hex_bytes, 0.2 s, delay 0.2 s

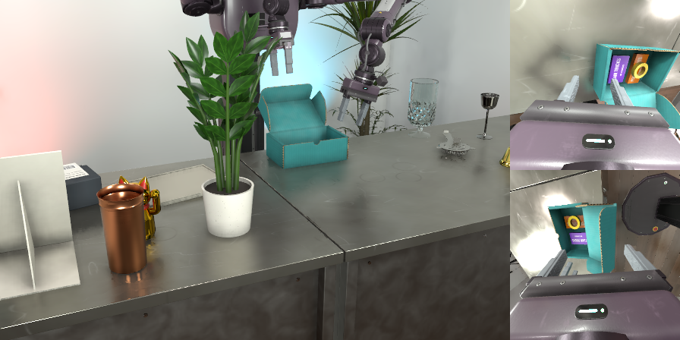R 83 353 1822, 8 97 -23, -34 25 91, 110. L 294 491 1731, -29 95 -11, -89 -31 -33, 60. Base. Camera 603, 0 36 93, 100 1 0

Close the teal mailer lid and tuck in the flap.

7F88379428008008000007FC7EC832800800800755800800800
